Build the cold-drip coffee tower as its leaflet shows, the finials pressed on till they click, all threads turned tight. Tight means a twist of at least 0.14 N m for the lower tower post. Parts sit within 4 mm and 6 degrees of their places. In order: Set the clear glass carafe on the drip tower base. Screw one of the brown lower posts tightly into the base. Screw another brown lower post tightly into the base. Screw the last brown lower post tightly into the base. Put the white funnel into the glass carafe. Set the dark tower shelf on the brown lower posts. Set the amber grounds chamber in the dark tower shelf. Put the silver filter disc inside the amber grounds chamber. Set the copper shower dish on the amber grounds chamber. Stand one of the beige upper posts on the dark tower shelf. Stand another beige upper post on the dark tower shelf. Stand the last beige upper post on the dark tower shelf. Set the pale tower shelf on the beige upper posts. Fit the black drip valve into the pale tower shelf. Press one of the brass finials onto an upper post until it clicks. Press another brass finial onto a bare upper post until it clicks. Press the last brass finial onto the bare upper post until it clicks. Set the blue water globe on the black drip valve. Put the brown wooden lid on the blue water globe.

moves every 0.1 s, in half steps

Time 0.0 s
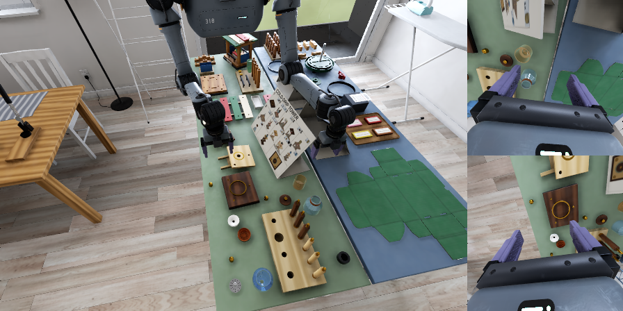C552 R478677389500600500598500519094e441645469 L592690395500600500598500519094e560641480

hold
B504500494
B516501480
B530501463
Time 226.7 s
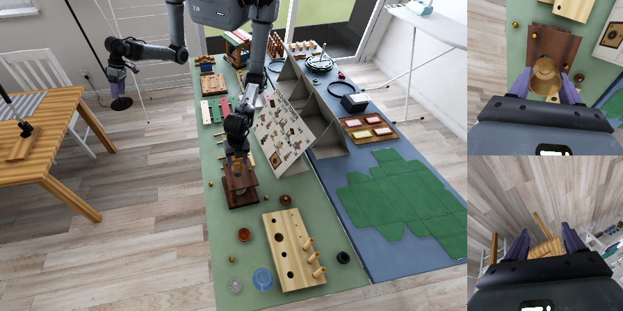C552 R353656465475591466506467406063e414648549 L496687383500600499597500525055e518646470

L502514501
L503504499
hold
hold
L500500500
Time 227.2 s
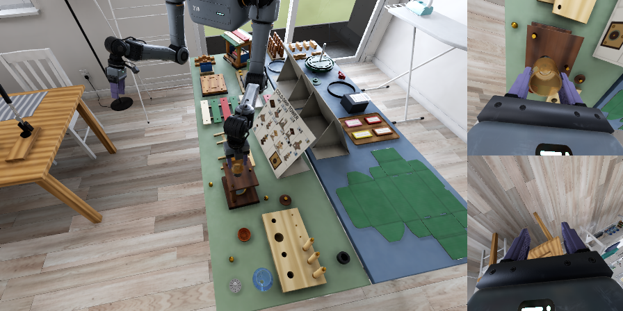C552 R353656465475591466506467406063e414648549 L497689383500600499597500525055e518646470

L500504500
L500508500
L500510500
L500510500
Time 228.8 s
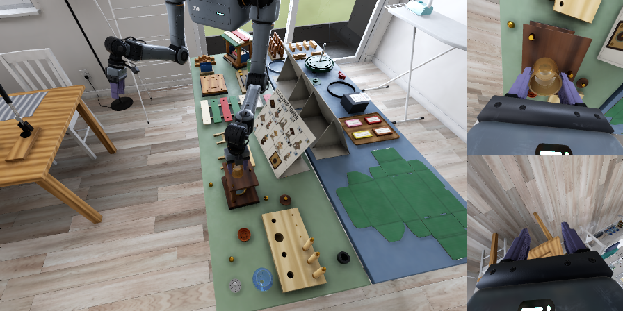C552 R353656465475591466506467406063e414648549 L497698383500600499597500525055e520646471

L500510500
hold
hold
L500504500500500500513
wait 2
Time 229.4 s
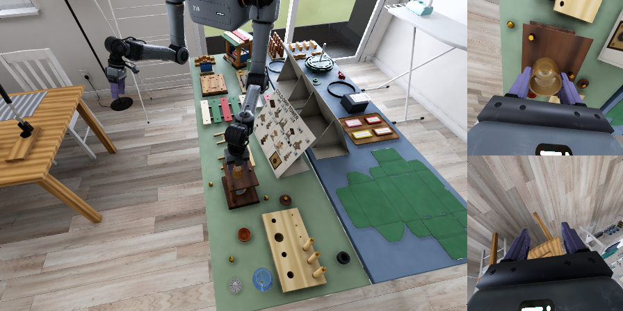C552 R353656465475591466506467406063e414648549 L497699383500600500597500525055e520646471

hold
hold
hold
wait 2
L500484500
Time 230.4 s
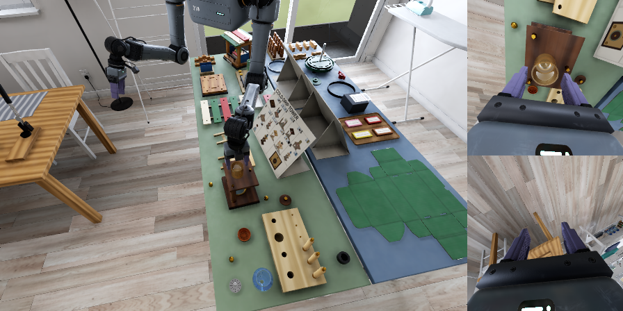C552 R353656465475591466506467406063e414648549 L497688383500600499597500525068e518646470

L500462500
L500482500
hold
hold
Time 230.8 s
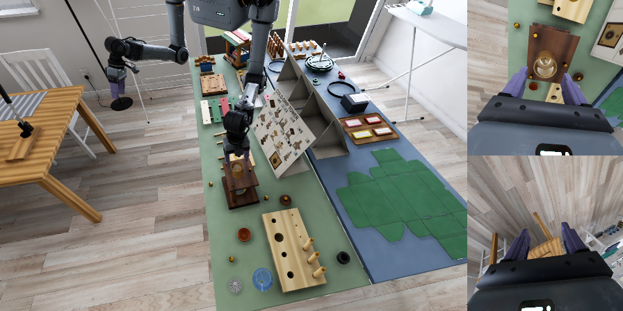C552 R353656465475591466506467406063e414648549 L497683383500600500597500525068e517646470

hold
B501503498
B505509491
B511518482
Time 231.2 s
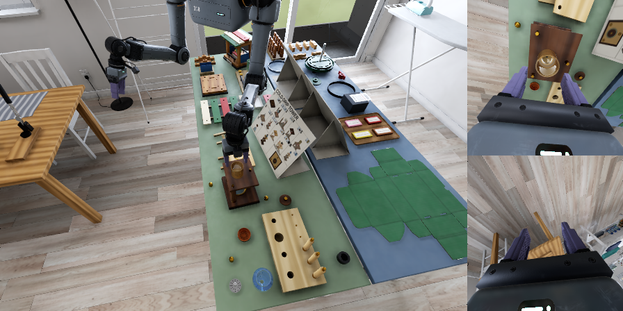C552 R353656465474591467505467406063e415648548 L495683381500600500597500523068e517646468

B517527472
B523535463
B527541456
B531546451
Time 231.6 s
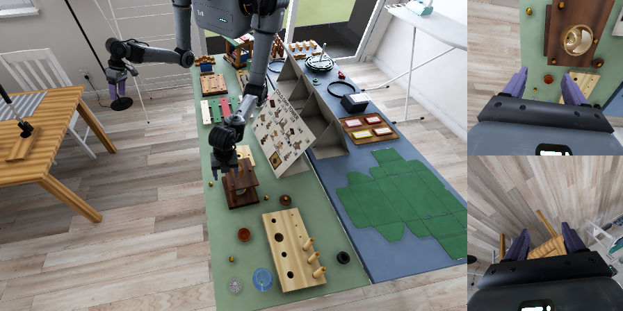C552 R353656462471591470493467406063e424648538 L484683362500600500599500511068e517646448

B533551447
B535553444
B536554442
B536553443
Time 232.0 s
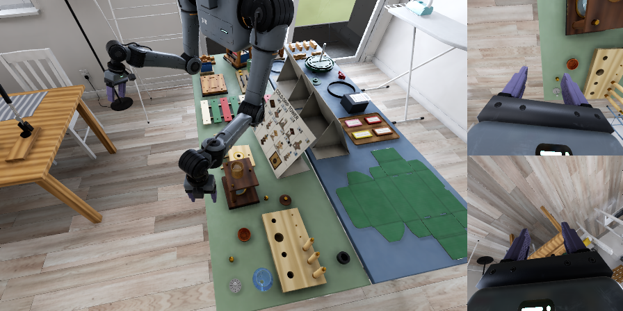C552 R353656459466591475477466409063e435648522 L463683337500600500600500494068e511646416

B534551446
B532547449
B528542455
B523536462
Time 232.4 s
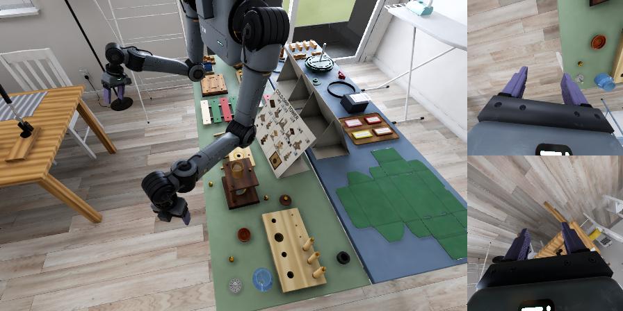C552 R351656456462591481463466413063e443648505 L443683319500600500598500479068e501646389

B518528470
B512520479
B506511489
hold
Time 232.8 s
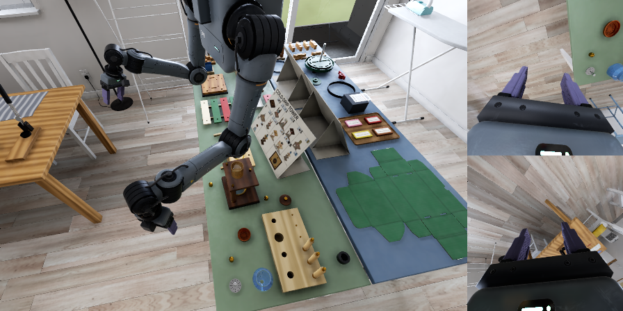C552 R351656455461591483459467415063e446648498 L435683313500600500596500473068e496646378

hold
hold
hold
hold
hold
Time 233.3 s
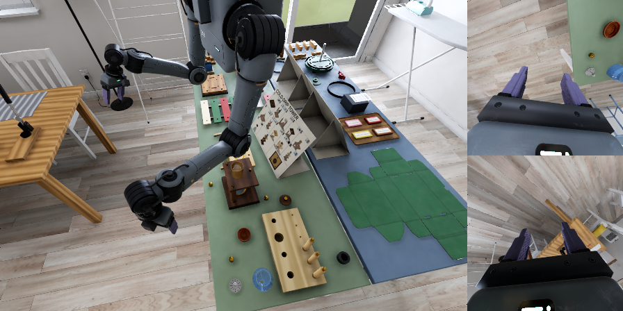C552 R351656455461591483459467415063e446648498 L435683313500600500596500474068e496646378

L510500495500492500462
L523498485500484500500
L544500472500470500500
L564502462500454500500
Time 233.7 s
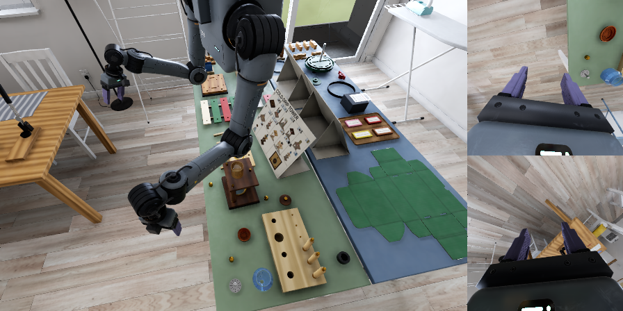C552 R351656455461591483459467415063e446648498 L440683310500600500599500487068e498646377

L583508453500438500500
L593520445500428500500
L600544440500420500500
L600568440500418498500
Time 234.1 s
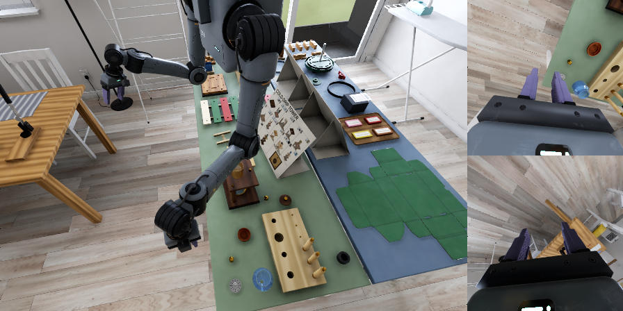C552 R351656455462591483459467415063e446648498 L460688298499600500592501540030e505647376

L600584442500418498500
L598590442500418500500
L593594443498426500500
L583594449498438500500
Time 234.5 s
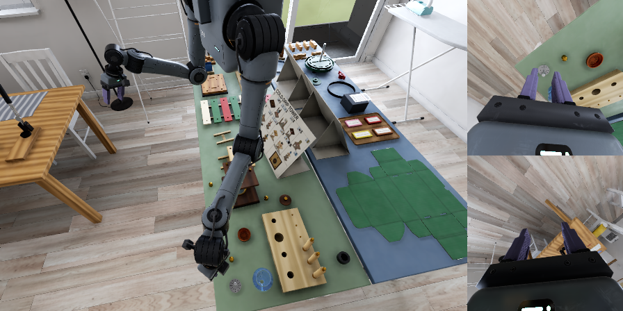C552 R351656455461591483459467415063e446648498 L482708285500600501552500586030e507646371

L566590462498452500500
L544582472498468498500
L523564485500482498500
L506540494
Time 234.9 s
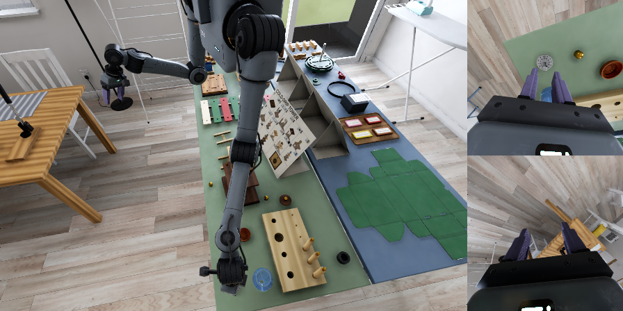C552 R351656455461591483459467415063e446648498 L493725279500600501527499596030e504644363

L500518500498500500500
L498504500
hold
hold
hold
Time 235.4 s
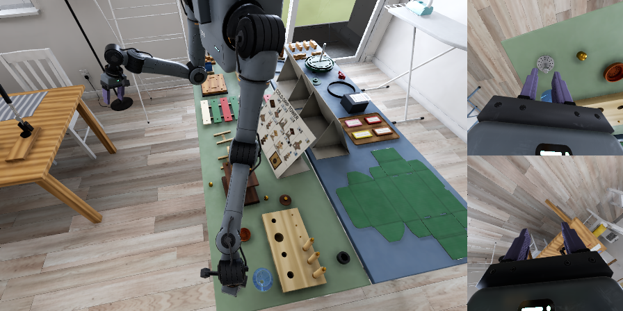C552 R351656455461591483459467415063e446648498 L493728278500600500526500596030e503643363

hold
L500502502
hold
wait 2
L502508500
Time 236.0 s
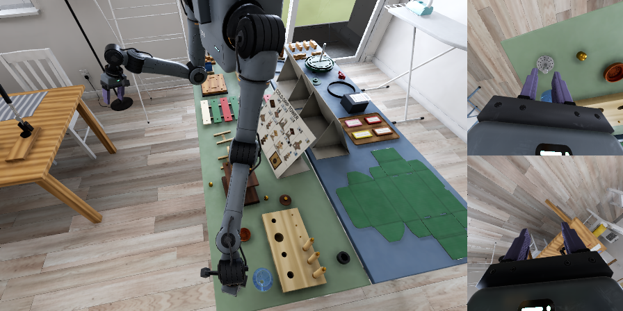C552 R351656455461591483459467415063e446648498 L493728279500600500527500596030e503643363

L502518500
L502530500
L502538500
L502534500
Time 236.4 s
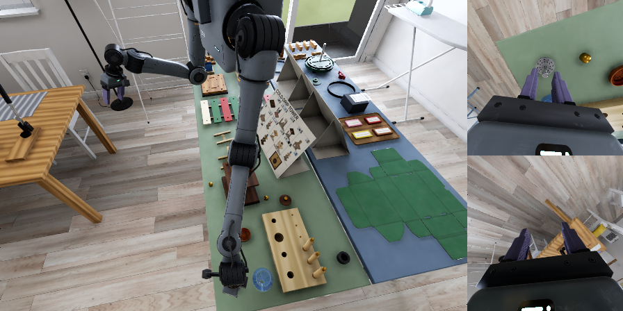C552 R351656455461591483459467415063e446648498 L494734279500600500526500596030e502642360

L500522500
L500510500
hold
hold
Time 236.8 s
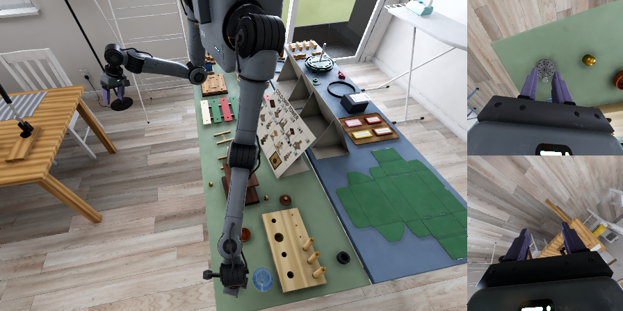C552 R351656455461591483459467415063e446648498 L494737279500600500527500596030e502642359

L500500500
L500500500500500500470
hold
hold
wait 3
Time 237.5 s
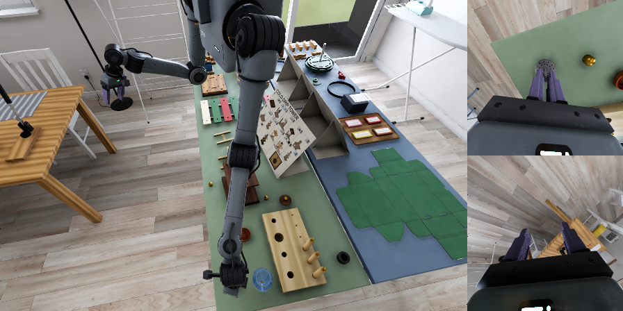C552 R351656455461591483459467415063e446648498 L494737279500600500527500596012e502642359

hold
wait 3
L500486500
L500468500
L500444498
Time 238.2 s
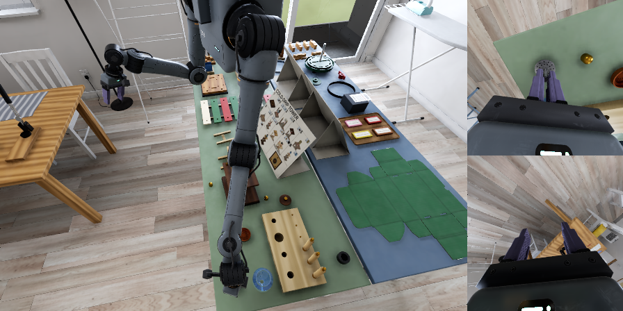C552 R351656455461591483459467415063e446648498 L494734279500600500526500596011e502642361

L500422498
L500414500
L500416500
L500436500
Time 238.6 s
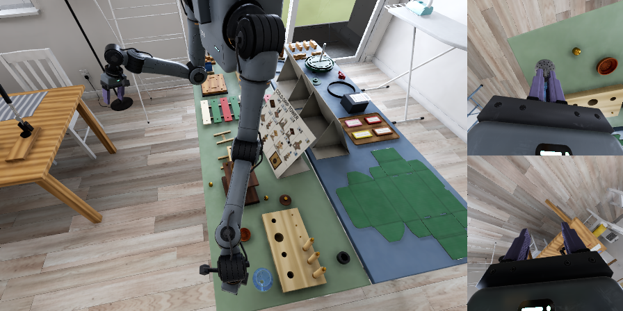C552 R351656455461591483459467415063e446648498 L494716279500600499527501596011e506645366

L500460500
L500482500
hold
hold
B499499500
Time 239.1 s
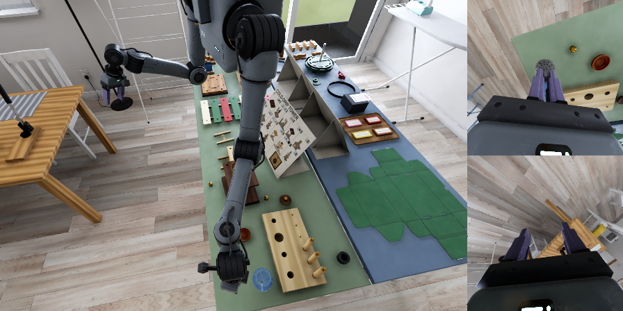C552 R351656455461591483459467415063e446648498 L494711279500600500527500596011e507645367

B493495500
B482489500
B471481500
L504502504 B461475500
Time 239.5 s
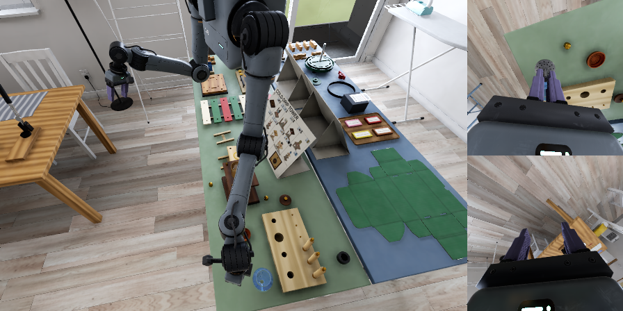C552 R355656462462591483459467415063e450648505 L498710286500600500527500596011e511645374

B455471500
B452469499
B453470499
B458473500
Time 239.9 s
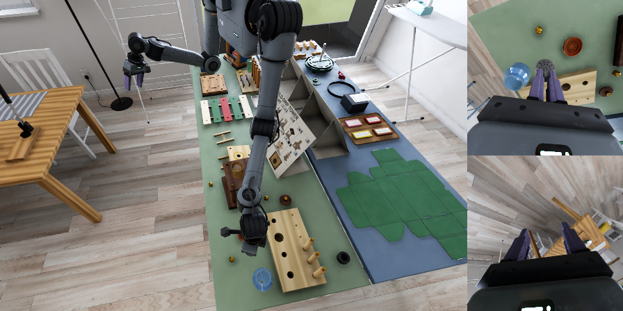C552 R368656484461591483459467415063e463648526 L511711307500600500527500596011e524645395

B465478500
B476484500
B488492500
hold
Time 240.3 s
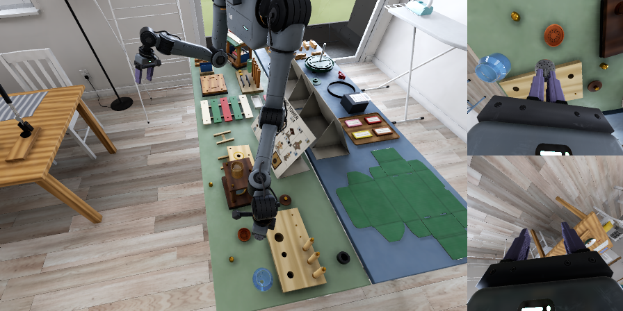C552 R376656496461591483459467415063e470648538 L518711319500600500527500596011e531645407

hold
hold
hold
hold
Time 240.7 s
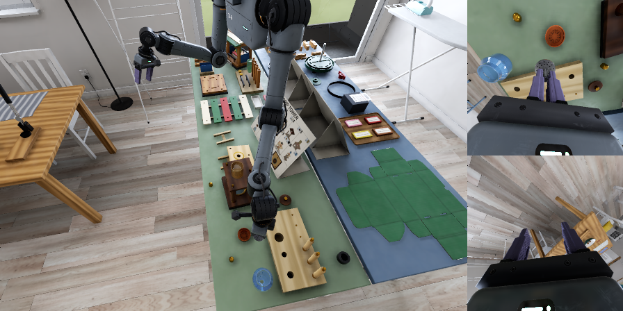C552 R375656495461591483459467415063e470648538 L518711318500600500527500596011e531645406

L500498502
L503486512500496500500
L509472527500492500500
L515452551500486500500
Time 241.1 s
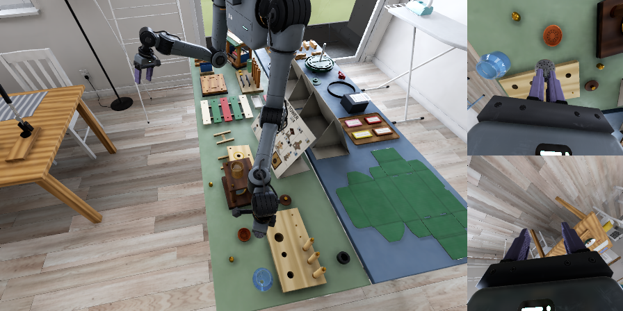C552 R375656495461591483459467415063e470648538 L518707321500600500524500597011e533646410

L520432573500478500500
L521420597502472500500
L516416611502468500500
L504418614502466500500
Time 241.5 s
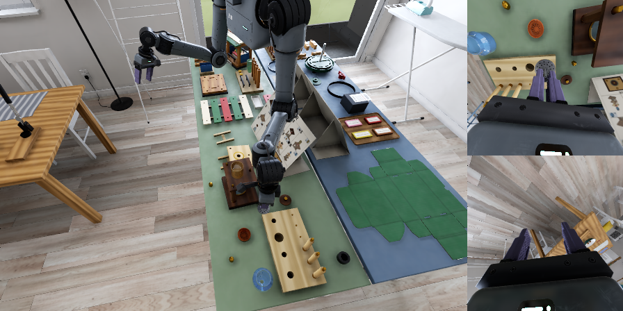C552 R375656495462591483459467415063e470648538 L522692338500600499507501600011e548648426

L488424611502464502500e581486557
L468440604502462502500e568484542
L450462599502462500500e559482525
L433482592502464500500e546484507
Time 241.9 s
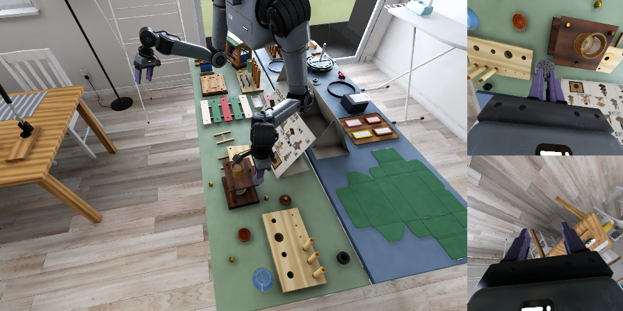C552 R375656495462591483459467415063e470648538 L516677365500600499475501597011e565644435

L421496584502466502500e533488490
L424500570502472502500e517494479
L437500555502478500500
L454502535500484500500
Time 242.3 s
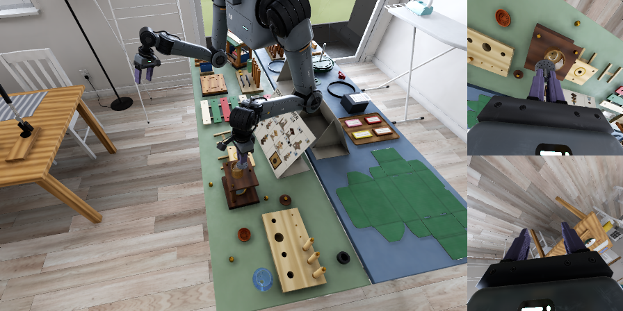C552 R375656495461591483459467415063e470647538 L500676381500600499455500589011e570642431

L473506519500490502500
L488514507500494502500
L496518502500498500500
L500512500
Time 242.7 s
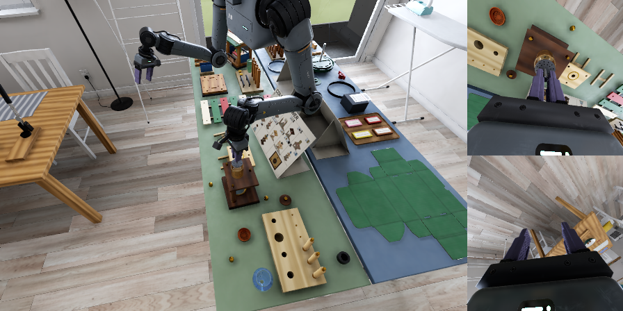C552 R375656495461591483459467415063e470647538 L497679383499600499451500587011e569643430

hold
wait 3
L500500498
L498500496
hold
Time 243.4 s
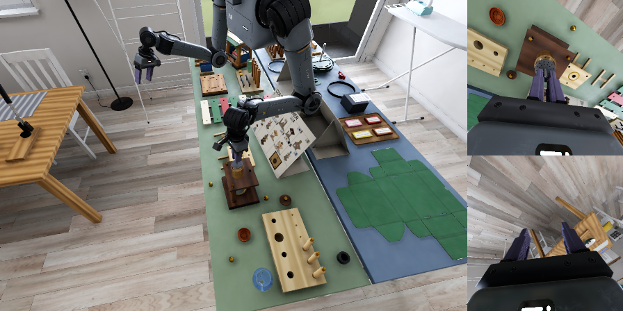C552 R375656495461591483459467415063e470647538 L496679383499600499451500587011e569643430

hold
hold
L500502500
L500506500
L502510502
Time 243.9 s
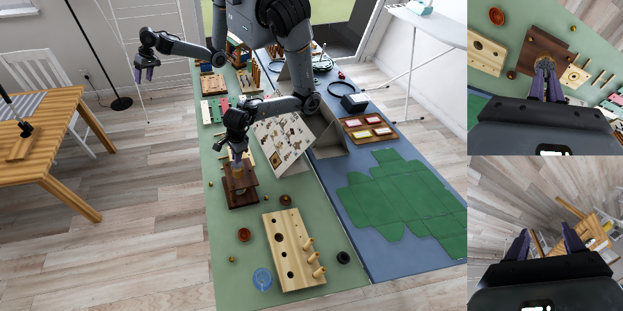C552 R375656495461591483459467415063e470647538 L496680383499600499451500587011e569643431

L502512502
L500512502
L500510500
L500510500
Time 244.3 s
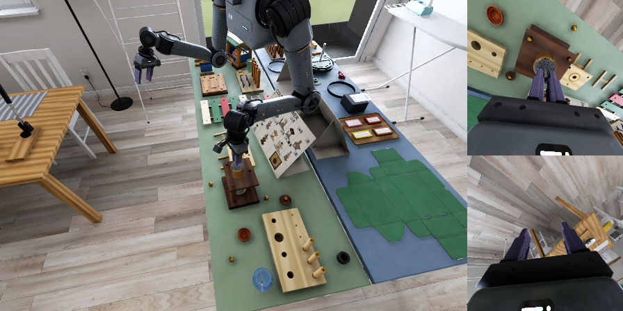C552 R375656495461591483459467415063e470647538 L497683383499600499451500587011e568643432

L500510500
L500510500
L500512500
L500512500
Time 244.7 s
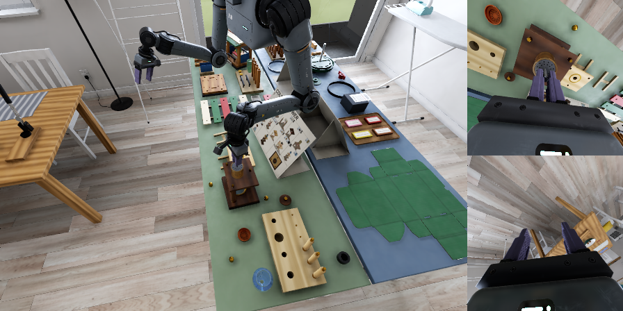C552 R375656495461591483459467415063e470647538 L497686383499600499451500587011e568643434

L500510500
L500510500
L500510500
L500510500
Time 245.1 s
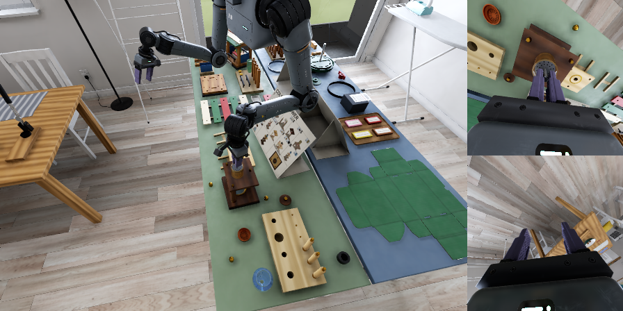C552 R375656495461591483459467415063e470647538 L497688383499600499451500587011e567643435

L500510500
L500512500
L500512500
L500510500
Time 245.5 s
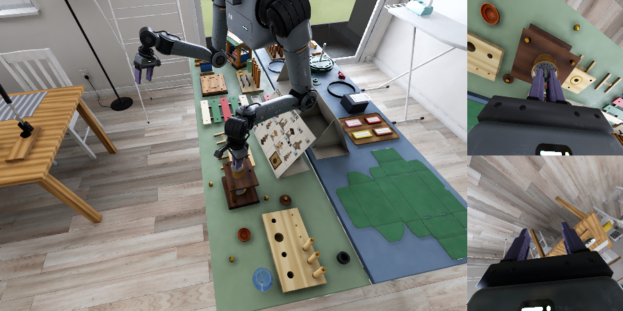C552 R375656495461591483459467415063e470647538 L497690383499600499451500587011e566644437

L500510500
L500510500
L500510500
L500510500
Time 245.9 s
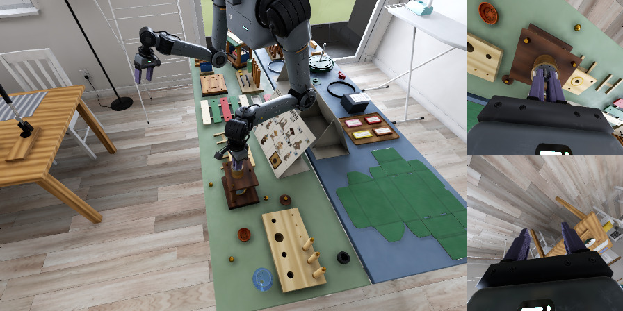C552 R375656495461591483459467415063e470647538 L497693383499600499451500587011e566644438

L500510500
L500512500
L500512500
L500510500
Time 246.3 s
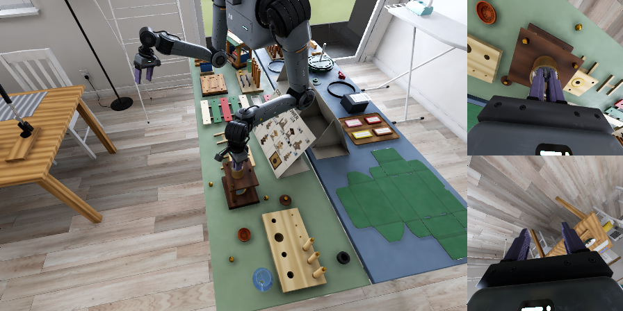C552 R375656495461591483459467415063e470647538 L497695383499600499451500587011e564644440

L500510500
L500510500
L500508500
hold
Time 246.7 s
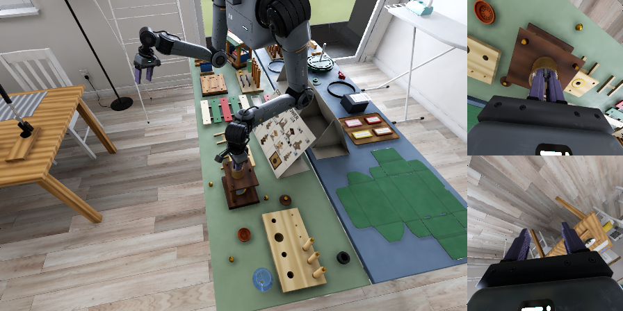C552 R375656495461591483459467415063e470647538 L497697383499600499451500587011e563644441

hold
R500498500 L500500500
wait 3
L500500500500500500510
L500500500500500500506
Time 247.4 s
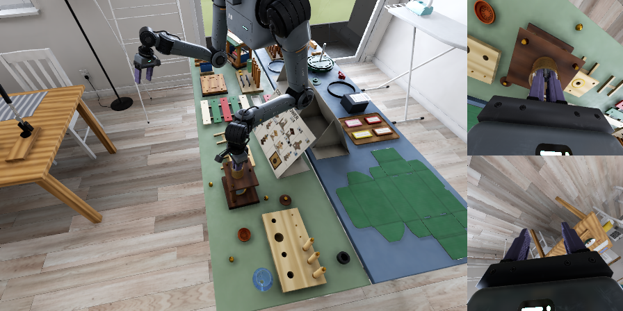C552 R375656495461591483459467415063e470647538 L497697383499600499451500587011e564644441

hold
hold
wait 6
L500498502
hold
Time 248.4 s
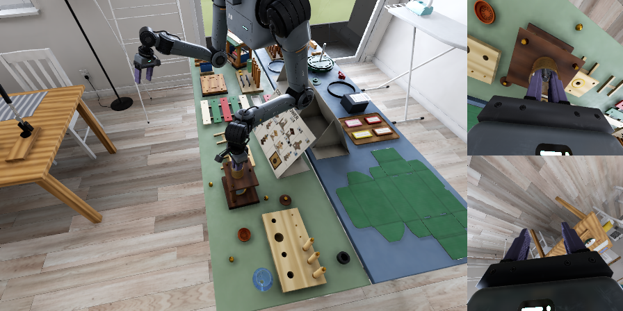C552 R375656495461591483459467415063e470647538 L496697384499600499451500587017e564644441

hold
hold
L500486498
L500474498
